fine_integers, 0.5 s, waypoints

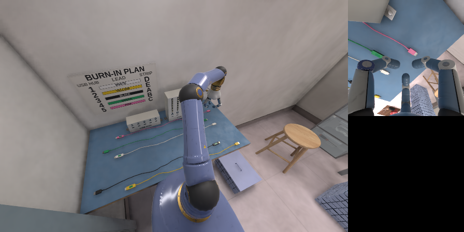R 502 -356 854, -1 -2 -100, 8 -100 2, 29, tips 0 -22 133, 20 11 133, -20 11 133. Base. Camera 15 121 1419, 64 -25 -73, -37 -93 0
50232,-35587,85410,31237,1174,-121,2943,0,-2248,13283,2005,1093,13298,-2005,1094,13298,0,0,0

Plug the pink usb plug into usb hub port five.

51878,-36203,78633,31239,-246,10,2575,0,-2098,13233,1681,994,13294,-1682,995,13294,3,2,0
